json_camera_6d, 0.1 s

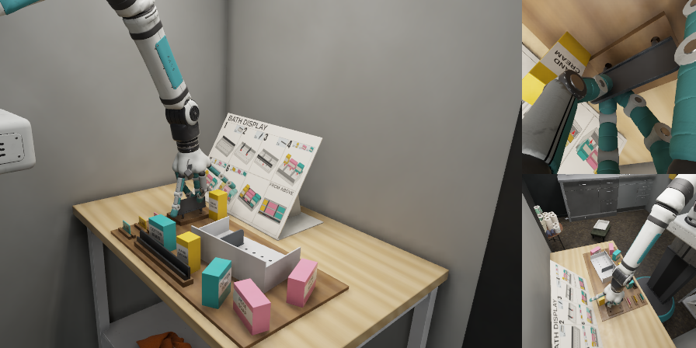R -182 67 1179, 9 90 42, -67 -26 70, 1, tips 0 -8 146, 98 -32 142, 6 7 147, -6 6 148, -103 -33 138. Base. Camera 518, 4 -95 -32
{"arm": {"position": [-0.182, 0.067, 1.179], "rotation": [-0.740, 0.347, -0.576, -0.667, -0.261, 0.698], "gripper": 0.001, "thumb": [0.000, -0.008, 0.146], "index": [0.098, -0.032, 0.142], "middle": [0.006, 0.007, 0.147], "ring": [-0.006, 0.006, 0.148], "little": [-0.103, -0.033, 0.138]}, "base": [0.000, 0.000, 0.000]}

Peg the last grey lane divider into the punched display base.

{"arm": {"position": [-0.180, 0.045, 1.172], "rotation": [-0.739, 0.344, -0.579, -0.667, -0.252, 0.701], "gripper": 0.000, "thumb": [0.000, -0.001, 0.142], "index": [0.100, -0.033, 0.139], "middle": [0.000, 0.000, 0.142], "ring": [0.001, -0.001, 0.142], "little": [-0.100, -0.032, 0.140]}, "base": [0.000, 0.000, 0.000]}
